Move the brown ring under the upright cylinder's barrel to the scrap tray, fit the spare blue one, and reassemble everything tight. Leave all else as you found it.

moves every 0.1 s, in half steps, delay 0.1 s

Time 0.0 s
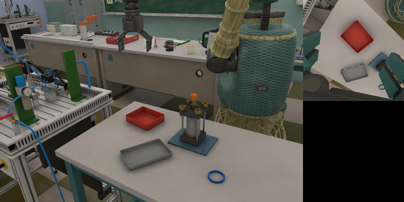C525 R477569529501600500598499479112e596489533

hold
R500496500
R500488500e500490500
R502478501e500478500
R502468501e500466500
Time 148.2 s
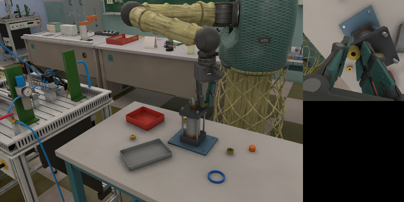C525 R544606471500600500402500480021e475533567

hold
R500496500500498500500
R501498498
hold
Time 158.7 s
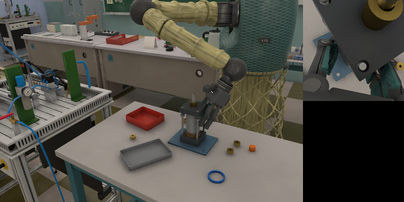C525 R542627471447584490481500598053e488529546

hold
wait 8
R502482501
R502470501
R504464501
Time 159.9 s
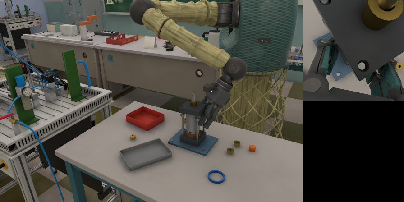C525 R542624471447584490481500598053e488528546

R508464503
R509466501499500504500e498490503
R508466503e498492503
R504458501e498484506
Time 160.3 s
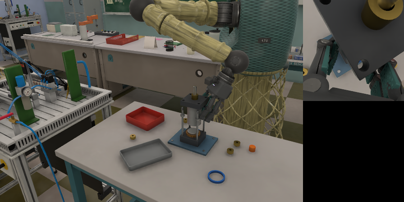C525 R543619471446584490481500598053e488526547

R503442499e497472512
R503432499e498466513
R502430501
R503430499
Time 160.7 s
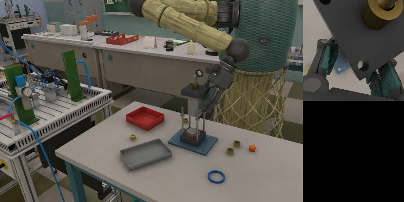C525 R543607471447584490481500598053e487521549

R501430496e498472513
R492442483e499482509
R480460465e502486501
R468486443
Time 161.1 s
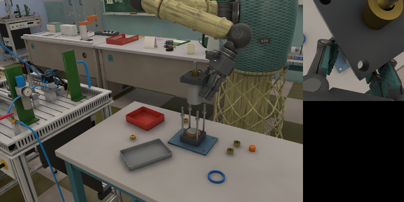C525 R542594469447584490481500598053e487516552

R460506426
R454520417e516512472
R452526416e515522469
R454534417e517524466
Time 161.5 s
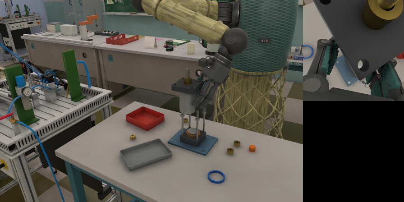C525 R531598450447584491481499598053e490518546

R456540418e519528464
R459550423
R461558429
R466568439e522542462
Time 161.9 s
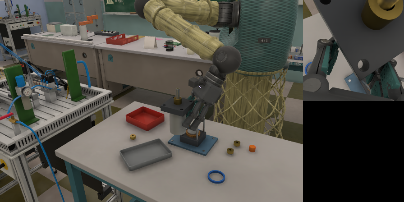C525 R522608435447584491481499598053e494522539

R472578448
R479588460
R485586471e518550473
R495574485
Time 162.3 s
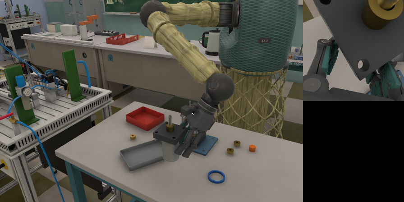C525 R515627424446584491481499598053e500532531

R499560494
R501542498
R504528501
R503516502
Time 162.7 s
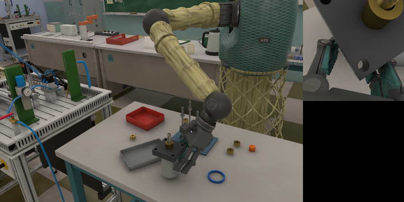C525 R514639422446584490481499598053e502540527

R502508504
R503500502499500502500e498506503
hold
hold
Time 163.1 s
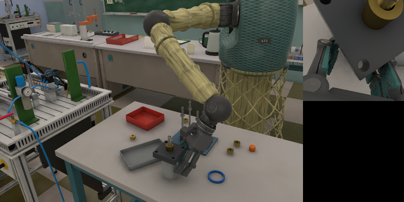C525 R515642423446584490481500598053e503541527

hold
hold
hold
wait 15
Re505492496
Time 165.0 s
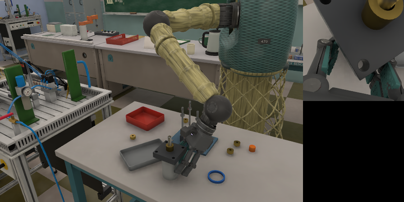C525 R515642423446584490481500598053e502542527

Re514470490
Re525454480
Re530444479
Re533446479
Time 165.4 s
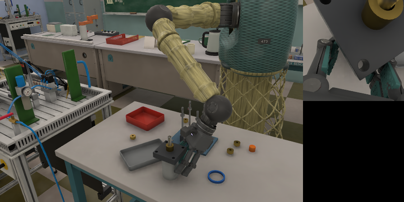C525 R515642423446584490481500598053e505536525

Re535448480
Re541446477
Re547444476
Re550448475
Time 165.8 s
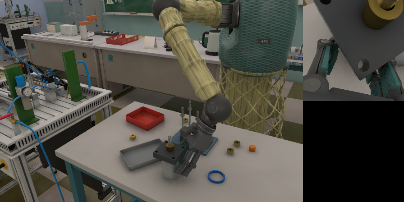C525 R515642423446584490481500598053e513525521

R500498500e542460480
Re528476487
hold
hold
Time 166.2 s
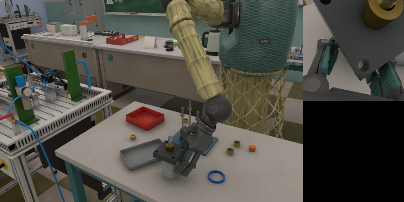C525 R515642423446584490481500598053e521516517

R497502501500500500510
hold
R500502500
hold
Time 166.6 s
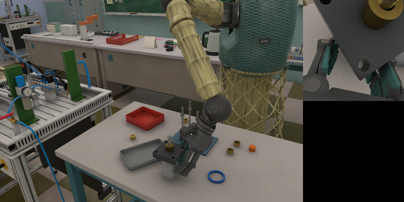C525 R515642423446584490481500598053e521516517

hold
hold
R503494499
R511482502
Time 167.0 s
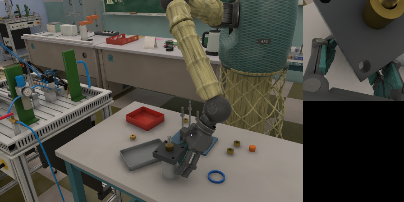C525 R515642423446584490481500598063e521516517

R521470504
R529454507
R537444510
R542436509499500504500e512454510
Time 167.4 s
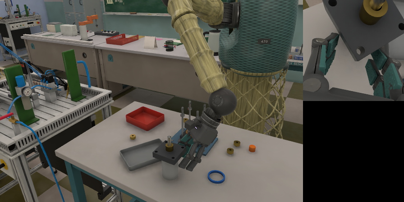C525 R519635424446584489481500598063e522512518

R551432514498500511496e523450505
R561426528497500522500e551434495
R572424543494500534500e575426487
R580436560493500541500e591434481
